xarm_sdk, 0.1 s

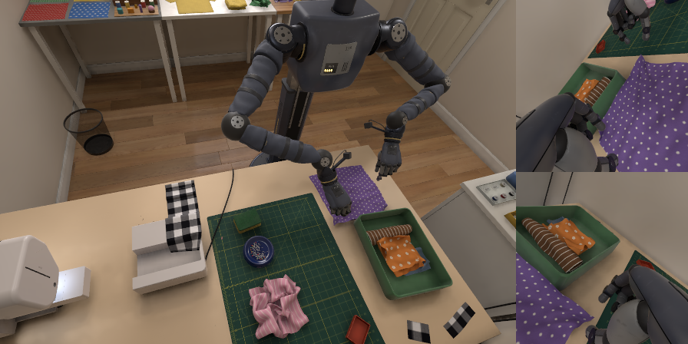R 551 -92 844, 10 18 -98, 97 21 14, 21, tips 15 22 124, 15 72 125, 6 44 74, -10 40 66, -21 39 59. L 449 139 858, 18 0 -98, -86 48 -16, 22, tips 15 -21 124, 15 -72 126, 6 -44 74, -10 -41 66, -21 -39 60. Base. Camera 874 -573 1677, -54 23 -81, 28 96 8
right.set_servo_cartesian([551.1, -92.2, 844.3, 171.9, -8.7, 103.7])
right.set_gripper_position(188)
right.move_thumb(15.2, 21.6, 124.4)
right.move_index(15.2, 72.1, 125.3)
right.move_middle(6.5, 43.6, 74.3)
right.move_ring(-9.9, 40.0, 66.0)
right.move_little(-21.2, 39.0, 59.2)
left.set_servo_cartesian([449.0, 139.1, 858.4, -171.0, 4.7, -118.3])
left.set_gripper_position(191)
left.move_thumb(15.2, -21.4, 124.4)
left.move_index(15.1, -72.3, 125.8)
left.move_middle(6.3, -43.6, 74.2)
left.move_ring(-9.7, -40.5, 65.9)
left.move_little(-21.5, -38.8, 59.8)
base.move(0.0, 0.0, 0.0)

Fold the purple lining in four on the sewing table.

right.set_servo_cartesian([547.0, -86.0, 847.1, 173.2, -7.9, 108.0])
right.set_gripper_position(187)
right.move_thumb(15.2, 21.7, 124.4)
right.move_index(15.1, 71.8, 125.3)
right.move_middle(6.4, 43.1, 74.4)
right.move_ring(-10.0, 40.1, 65.3)
right.move_little(-20.9, 39.0, 59.2)
left.set_servo_cartesian([432.5, 135.2, 860.2, -172.7, 4.1, -123.4])
left.set_gripper_position(189)
left.move_thumb(15.4, -21.8, 124.0)
left.move_index(15.0, -72.0, 125.8)
left.move_middle(6.3, -43.8, 73.7)
left.move_ring(-9.8, -40.8, 66.2)
left.move_little(-21.2, -38.8, 59.9)
